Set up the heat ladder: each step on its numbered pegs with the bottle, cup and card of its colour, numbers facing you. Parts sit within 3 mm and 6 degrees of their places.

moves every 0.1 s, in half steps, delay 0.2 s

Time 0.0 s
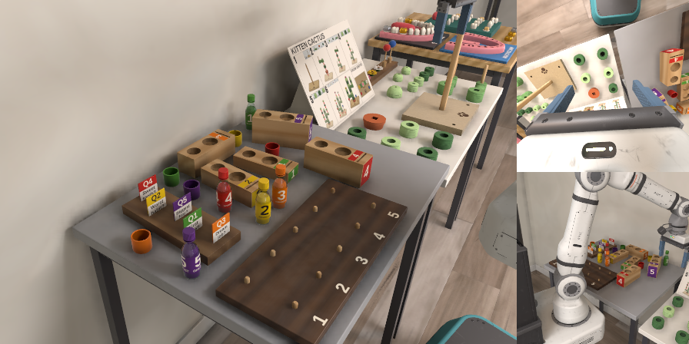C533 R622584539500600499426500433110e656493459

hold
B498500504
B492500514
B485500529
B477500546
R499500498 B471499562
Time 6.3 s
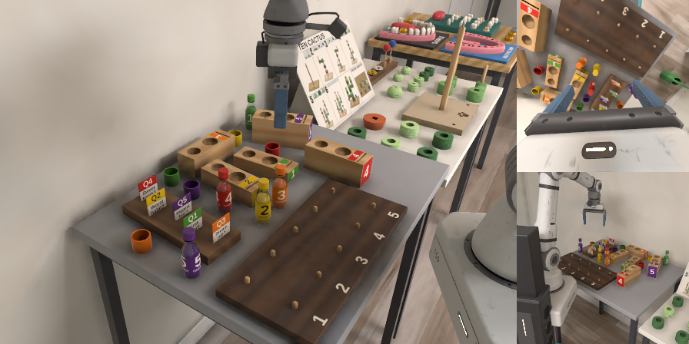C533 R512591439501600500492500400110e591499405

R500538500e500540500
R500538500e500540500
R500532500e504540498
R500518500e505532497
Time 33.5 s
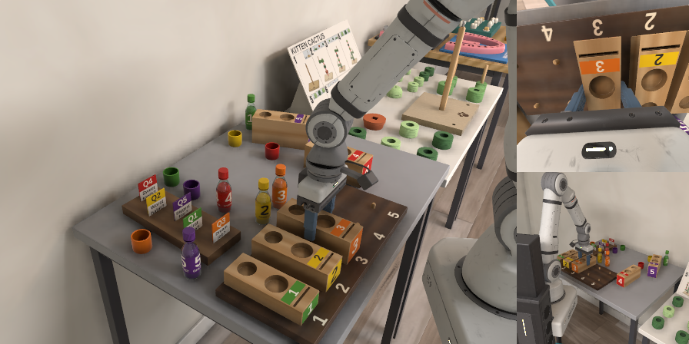C533 R532647426500600500442500419058e586515406

hold
hold
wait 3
R500484500500500500508
R500468500
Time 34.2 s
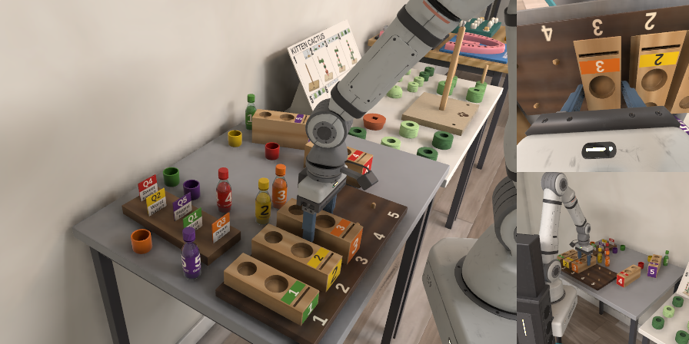C533 R532647426500600500442500419068e585515406

R501452502
R503448505
R509462527
R517484554
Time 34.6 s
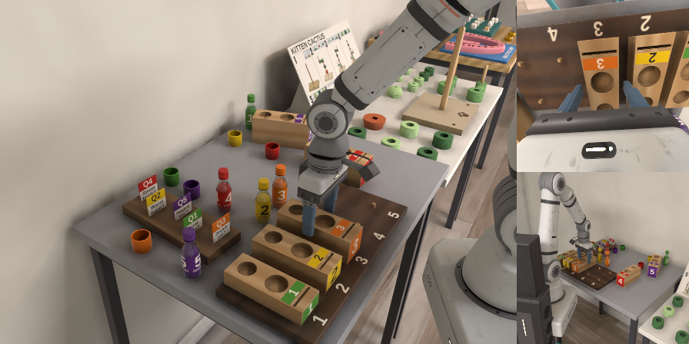C533 R532641426500600500442500419076e590514404

R525498588
R533500611
R539500624502502499500
R540500628
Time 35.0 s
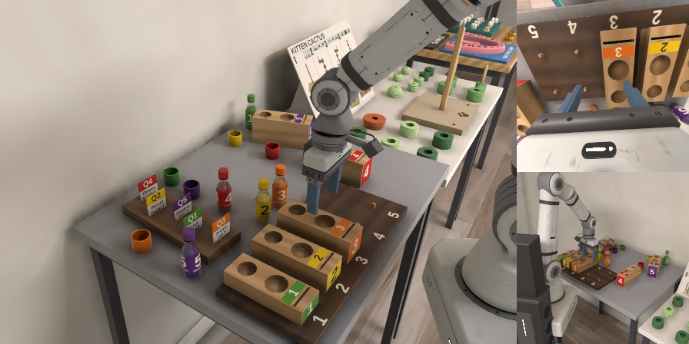C533 R535636437500600500442500419076e594513405

R540500630
R540500630
R540502628
R540502626
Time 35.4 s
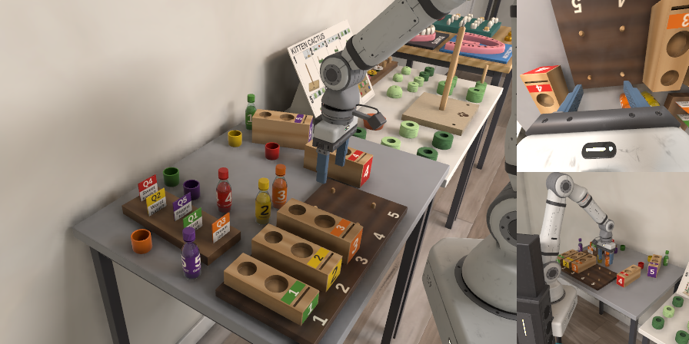C533 R542636460500600500441500419076e592515415

R535504610502502499500
R528504589
R515508555
R506512524
